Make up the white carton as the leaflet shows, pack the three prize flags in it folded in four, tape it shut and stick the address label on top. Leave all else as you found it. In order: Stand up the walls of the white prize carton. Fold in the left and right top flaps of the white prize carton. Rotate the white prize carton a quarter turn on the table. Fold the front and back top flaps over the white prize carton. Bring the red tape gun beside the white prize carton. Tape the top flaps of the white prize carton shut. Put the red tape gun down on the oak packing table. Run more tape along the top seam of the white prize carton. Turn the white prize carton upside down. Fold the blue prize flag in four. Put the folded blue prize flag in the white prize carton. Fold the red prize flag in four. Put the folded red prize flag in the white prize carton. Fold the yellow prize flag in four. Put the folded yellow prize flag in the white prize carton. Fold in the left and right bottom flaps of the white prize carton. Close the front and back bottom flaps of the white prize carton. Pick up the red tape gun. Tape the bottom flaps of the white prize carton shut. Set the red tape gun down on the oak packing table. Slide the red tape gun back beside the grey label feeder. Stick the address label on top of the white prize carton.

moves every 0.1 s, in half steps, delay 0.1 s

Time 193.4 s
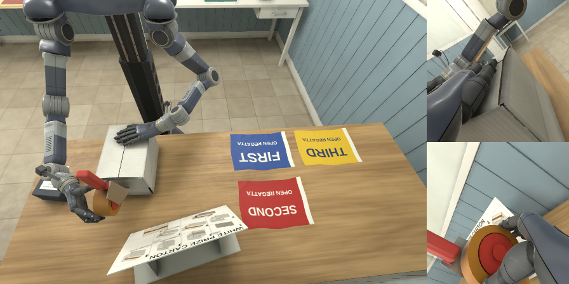C557 R409676301600491504505509401096t514486622i520604625m503603626r487599622l472600604e335670398 L421701378458590487587544525029t553396575i527357597m504346602r482355597l460377585e496675458

R499498508
R497498510t502539505i498478504m502486501 Lt498500501m500500499l500501501
R497496510 Lt499501501r501502502
R499496508 L501504502m500501500
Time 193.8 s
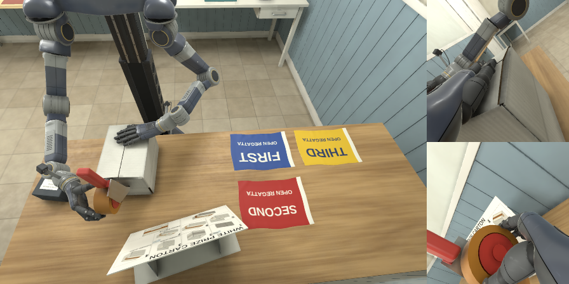C557 R409676302599491504505509401096t514486622i520604625m503603626r487599622l472600604e334671400 L421701378458590487587544525028t551395575i527357597m504346601r482355598l460377585e496675458

R499496508 Lt500501501m500500501l500501500
R499498508 Lt499500501r500501501l500500499
R499498508 Lt500500501
R497496510 Ll500501501
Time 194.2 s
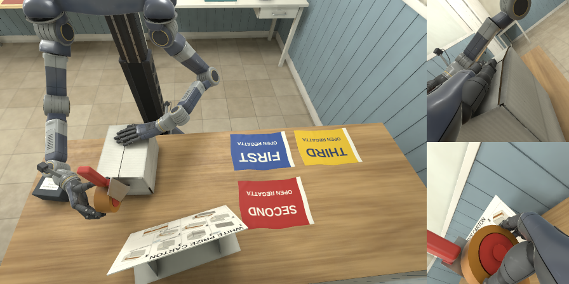C557 R409676303600491504505509401096t514486622i520604625m503603626r487599622l472600604e333672401 L421701378458590487587544525029t552395574i527357597m504346602r482355597l460377585e496675458

R497496510 Ll500500501
R500498510 Lt498500501m500500499l500501501
R500498510 Ll500500501
R498496511t507538505i499477504 Lm500501500
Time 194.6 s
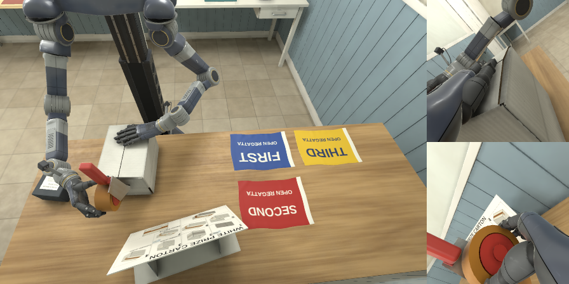C557 R409676305600491504505509401096t511486622i520604625m504603626r487600622l472600604e333673403 L421701378458590487587544525029t552395574i527357597m504346601r482355597l460377585e496675458

R498498511
R500496503500500500500 L500498503500500500500i500501502
R500496500502500499500t510538505i497477504m500484501 Lr500502502
Lt500501501l500500499
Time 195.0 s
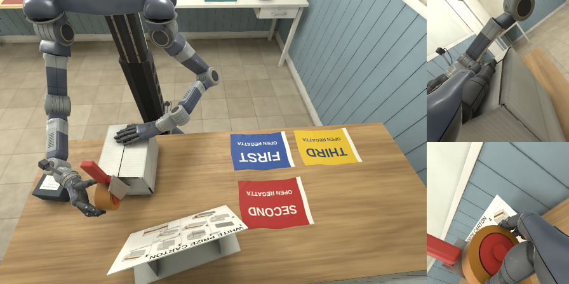C557 R409675305600491504505508400096t512486622i521604625m504604626r487600622l472600604e333674403 L421701378457589487586545524028t552395574i527357597m504347601r482355598l460377585e496675458

Rt510538505r500495501 Li500500499
Li500499499
Lt499500501r500501501
Lt499500501i500501500
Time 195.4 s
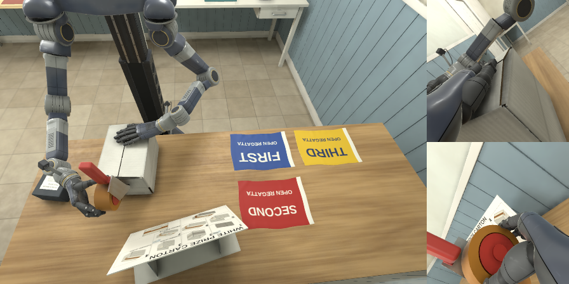C557 R409675305599491504505508400096t513486622i521604625m504604626r487600622l472600604e333674403 L421701378457589487586545524029t552395574i527356596m504347601r483356598l461378586e496675458

R501500504504498499500 L501506502i500500499
R500500507506498501500 L501510502i500500499r500501500
R500500507506498501500t510538505 L500512503r500501500l499499498
R500500507 L501512502i500500501r500501501l498499497
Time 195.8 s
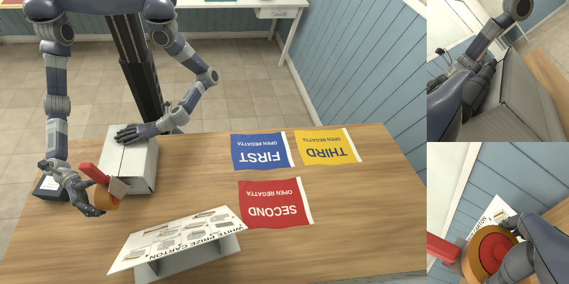C557 R409676305600491504505509401096t513486622i521604625m504604626r487600622l472600604e333673403 L421701378457589487586545524029t553395574i527356596m504347601r483356597l461377586e495675458

L501510502r499499500l498499496
R500498507 Lm500501502r499499500l498498495
Li500499499m500501502r499502502l498497494
Lr500502502l500500501
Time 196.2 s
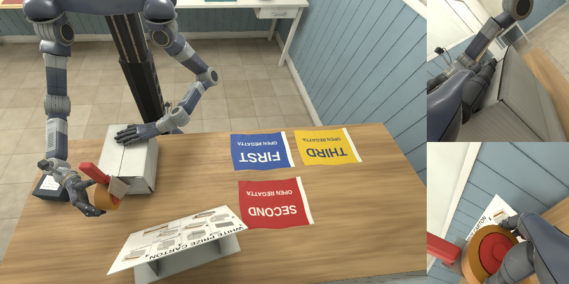C557 R409676305600491504505509401096t513486622i521605625m504604626r487600622l472600604e332673403 L420702378457589487586545524029t553395574i527355596m504346601r482354596l459376582e495676458

Lt498501502i500501500m500501501l501503505
R502496506 Li500501500r500502503l501502503
R502488506 Li500501501l501501502
R499480506t511538505i497476504m500484501 Lt499501502m500501502
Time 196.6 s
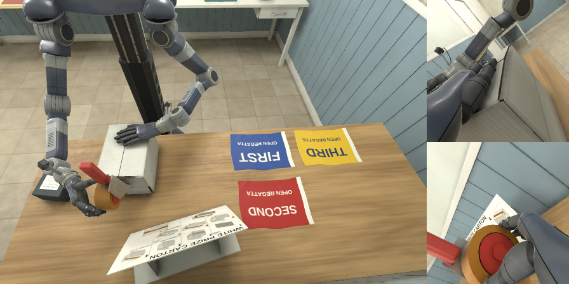C557 R409675306600491504505509401096t513486622i521605625m504604626r487600622l472600604e332674403 L420702378457589487586545524029t553395574i527356595m505346601r483355597l460377584e495676458

R499478506 Lr499502502
R501478504 Lt500501502m499501502l500500499
R501476504 Lm499500500l500499499
R501476504 Li499501501m499501501l501500500
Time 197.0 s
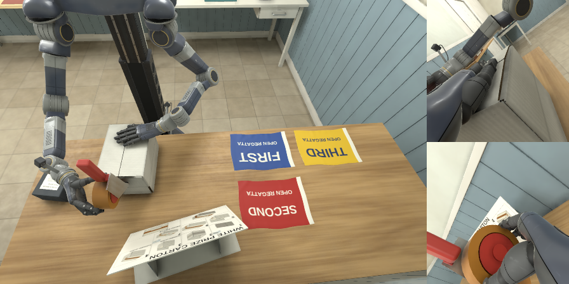C557 R409671305600491504505509401096t514486622i520604625m504604626r487600622l472600604e331673403 L420702378457589487586545524030t553396574i527356596m504346602r483355597l460377585e495676458

R501478504 Lt499501502l500501501
R501478504
R499478506 Li500501501m500502501r499502502
R501480504 Lm500501500
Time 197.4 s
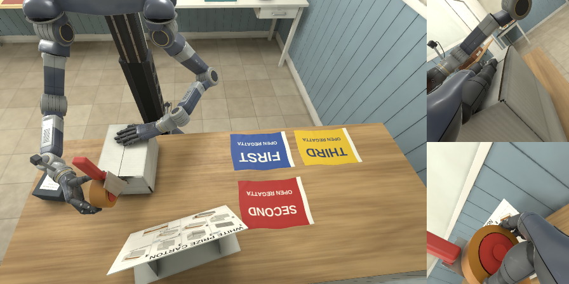C557 R409667305600491504505509401096t514486622i520604625m504604626r487599622l472600604e329672403 L420702378457589487586545524030t553396575i527356596m504347602r482355597l460377585e495676458

R502482506 Li500501501m500501501
R500480507 Lm500500499
R500480510502500499500 Lt500500501m500500498r499501501
R500482513499500498500 Lm500500498
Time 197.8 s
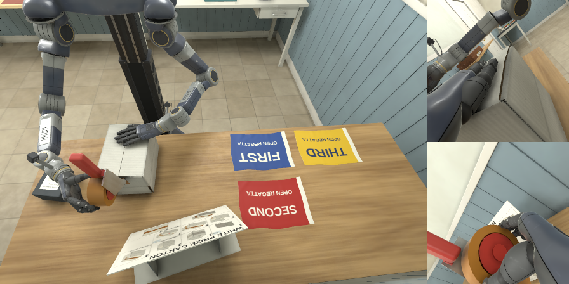C557 R409663306600491504505509400096t514486622i520604625m504604626r487599622l472600604e328672402 L420702378457589487586545524029t554396575i527357597m505347603r482356598l460377585e495676458

R501486517500498500500 Lt499500501m499500498
R500488520498498501500 Lt496499501m499499497r499500501
R499490526496498498500e488506511 Lm499498496
R499492531496498498500 L503506500m499498495
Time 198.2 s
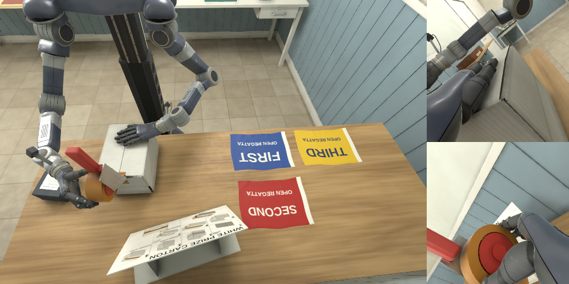C557 R409660308600491505505504400096t516486623i520605624m504603626r487599622l472600604e327672404 L420702378457589487586545524029t554396574i527357597m505347603r482355598l460377585e495676458

R499494536494498499500t507537504i498475504 Lt498500501m499497494r500503503
R499494538493500498500 Lm499497495r501504504
R497494542492498499500 Lm500501501r500503503
R498494537494498499500 Lm500502504r499500499
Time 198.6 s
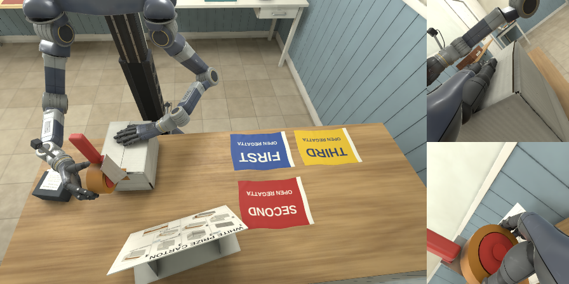C557 R408659315599491505504497400096t516487623i520605624m504603626r487599622l472600604e326676409 L420702378457589487586545524030t553395574i527356596m504343597r483356598l460377585e495676458

R500498523t506537504 Lm501503504
R503500510503498500500
Lm500501501r499501501
Li499501502m500501501
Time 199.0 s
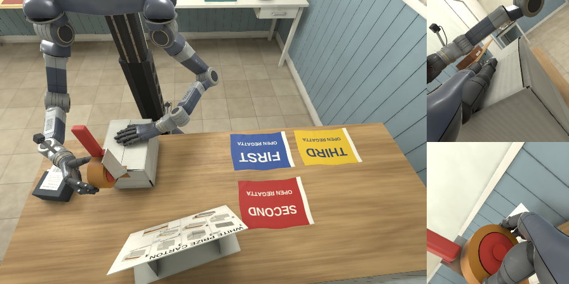C557 R408658318599491505505493400096t515487623i520605624m504603626r487599622l472600604e326678413 L420702378457589487586545524029t553395574i527356596m504346601r482355597l460377585e495676458

L503506500m500501502r499502502
R501500504 L503510500
R501498504t505537505 L503514500i499502502r500501502
L503516500i499503503m500501501
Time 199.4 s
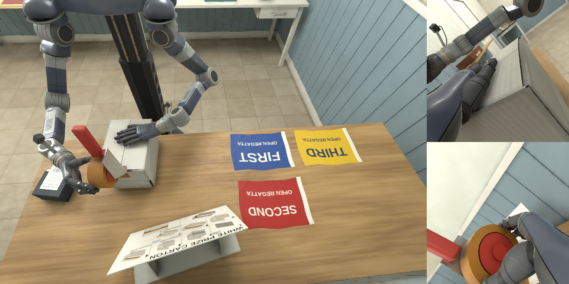C557 R408658318599491506505494400096t515487623i520605624m504603626r487599622l472600604e326678413 L420702378457589487586545524029t553395574i527356596m504346601r482355597l460377585e495676458

R500498503 L503518500t497501502i499502502m500501501
hold
Lt497500502m500502502
R500498500t501538505m501486500 Lt498500502
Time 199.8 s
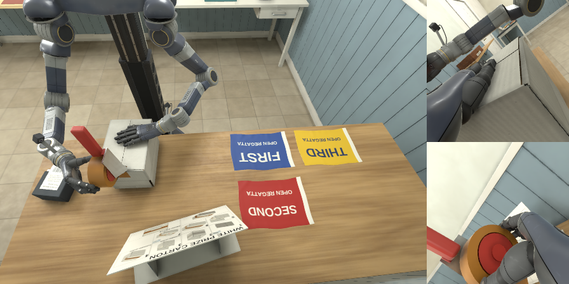C557 R408658319599491506506495400096t518485622i519604625m503602626r487598622l472600604e325678412 L420703378456589487586545524029t551395574i527356596m505346601r482354597l460377585e494676458

hold
Rt499538505i500477504m502487501r502498500 Lt499501501i499503503m500502503
Lt500501501
R499500498 Lt500501501i500503503m500503503
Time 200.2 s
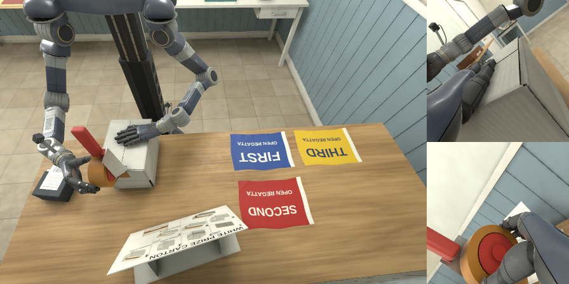C557 R408657319599491506506495400096t517486622i519604625m503602626r487598622l472600604e325678412 L420703378456589487586546524029t550395574i526356596m504346601r482354597l460377585e494676459

Rt499538505r501497500 Lt499500502m500501501
Lt498500502i499503504m500502502
Lt498500501m500503503
Lt500501501i500503504
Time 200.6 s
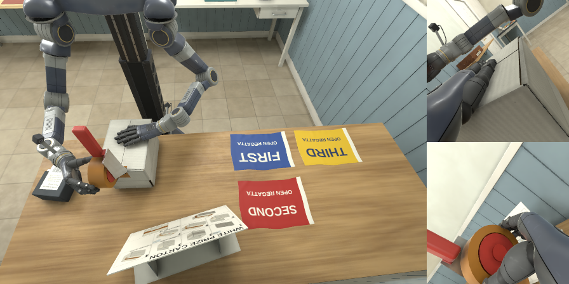C557 R408658318599491506505495400096t514486622i520604625m504603626r487599622l472600604e325678412 L420703378456589487586545524029t551395575i526356596m504346601r482354597l460377585e494676458

Lt502502501m500503504
R499496506499500498500 Lt501501501
R498494514496500498500 Lt502501501i499504504
R499494521494500499500 Lt501501501m499503503
